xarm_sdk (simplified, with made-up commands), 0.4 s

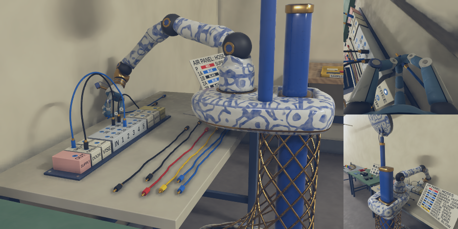R 621 5 58, 4 72 -69, 6 -69 -72, 3, tips 0 -5 142, 10 2 144, -12 2 144. Base. Camera -128 1542 530, 27 -92 -27, -96 -28 -3
arm.set_servo_cartesian([621.3, 4.9, 58.0, -134.0, -4.0, 0.8])
arm.set_gripper_position(15)
arm.move_thumb(0.0, -5.3, 141.7)
arm.move_index(10.3, 2.5, 144.0)
arm.move_middle(-11.7, 2.0, 144.2)
base.move(0.0, 0.0, 0.0)

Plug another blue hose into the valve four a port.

arm.set_servo_cartesian([615.6, 10.8, 95.3, -137.2, -17.2, 11.3])
arm.set_gripper_position(54)
arm.move_thumb(0.0, 6.5, 133.9)
arm.move_index(-13.8, -7.5, 126.0)
arm.move_middle(13.3, -8.0, 126.2)
base.move(0.0, -0.1, 0.0)
